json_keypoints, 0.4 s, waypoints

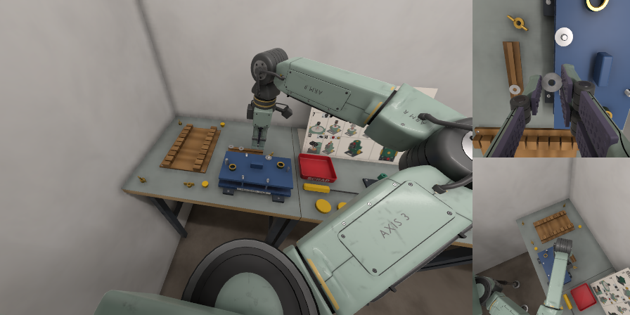R 666 4 140, 1 1 -100, -100 0 -1, 21. Base. Camera 234 13 519, 67 11 -74, 16 -99 0
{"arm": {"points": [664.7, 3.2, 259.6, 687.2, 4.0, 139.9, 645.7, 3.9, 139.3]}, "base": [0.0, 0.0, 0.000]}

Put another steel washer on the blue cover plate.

{"arm": {"points": [545.2, -42.5, 267.7, 562.6, -41.7, 147.7, 528.0, -41.8, 147.7]}, "base": [0.1, 0.0, 0.000]}
